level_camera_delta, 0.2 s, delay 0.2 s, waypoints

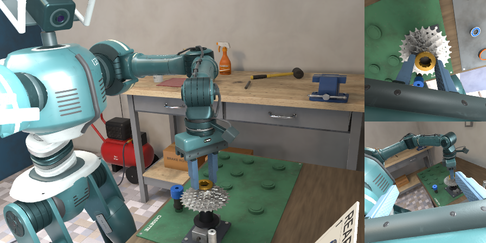R -297 146 554, 73 19 66, 66 6 -75, 110. L 21 385 673, 0 100 -1, -86 -1 -50, 39. Base. Camera 536, -3 33 94, 100 7 0

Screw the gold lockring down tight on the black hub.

R500500500 L500499500500493500510 B499500500
